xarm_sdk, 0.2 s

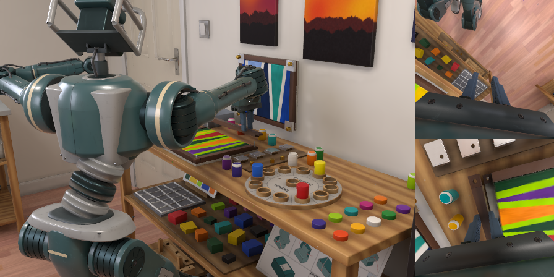R 620 -200 73, 2 -3 -100, -85 52 -3, 19. L 347 299 123, 0 0 -100, 1 100 0, 30. Base. Camera -944 -795 541, 86 42 -29, 43 -90 -3
right.set_servo_cartesian([620.0, -199.8, 72.9, -178.1, -0.5, -121.4])
right.set_gripper_position(150)
left.set_servo_cartesian([346.9, 298.9, 123.3, 180.0, -0.2, 179.6])
left.set_gripper_position(232)
base.move(0.0, 0.0, 0.0)

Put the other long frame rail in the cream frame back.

right.set_servo_cartesian([621.7, -197.0, 69.8, -177.9, -0.3, -121.4])
right.set_gripper_position(1)
left.set_servo_cartesian([346.6, 298.9, 123.3, 180.0, -0.2, 179.6])
base.move(0.1, 0.0, 0.0)
